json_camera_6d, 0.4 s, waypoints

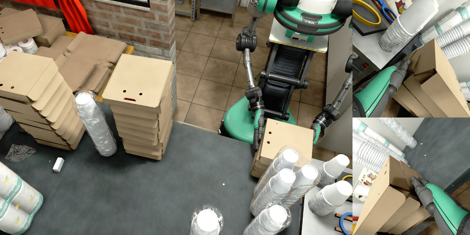R 448 81 1256, 75 61 -24, -63 77 -3, 32, tips 56 104 74, 27 145 95, 4 156 98, -17 147 95, -40 123 85. L 525 104 1242, -98 14 11, -12 -98 17, 31, tips 55 -104 74, 27 -145 95, 4 -155 101, -18 -146 96, -40 -123 85. Base. Camera 1192, -2 -55 -83
{"right": {"position": [0.448, 0.081, 1.256], "rotation": [-0.170, -0.172, -0.970, -0.634, 0.773, -0.026], "gripper": 0.032, "thumb": [0.056, 0.104, 0.074], "index": [0.027, 0.145, 0.095], "middle": [0.004, 0.156, 0.098], "ring": [-0.017, 0.147, 0.095], "little": [-0.040, 0.123, 0.085]}, "left": {"position": [0.525, 0.104, 1.242], "rotation": [-0.127, -0.151, -0.980, -0.118, -0.979, 0.166], "gripper": 0.031, "thumb": [0.055, -0.104, 0.074], "index": [0.027, -0.145, 0.095], "middle": [0.004, -0.155, 0.101], "ring": [-0.018, -0.146, 0.096], "little": [-0.040, -0.123, 0.085]}, "base": [0.000, 0.000, 0.000]}

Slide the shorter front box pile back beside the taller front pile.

{"right": {"position": [0.455, 0.078, 1.251], "rotation": [-0.173, -0.171, -0.970, -0.615, 0.788, -0.030], "gripper": 0.017, "thumb": [0.056, 0.104, 0.075], "index": [0.026, 0.141, 0.099], "middle": [0.006, 0.151, 0.105], "ring": [-0.018, 0.142, 0.100], "little": [-0.040, 0.123, 0.085]}, "left": {"position": [0.519, 0.098, 1.239], "rotation": [-0.121, -0.149, -0.981, -0.094, -0.982, 0.161], "gripper": 0.027, "thumb": [0.055, -0.104, 0.075], "index": [0.026, -0.141, 0.099], "middle": [0.004, -0.151, 0.105], "ring": [-0.018, -0.143, 0.100], "little": [-0.041, -0.122, 0.086]}, "base": [0.000, 0.000, 0.000]}
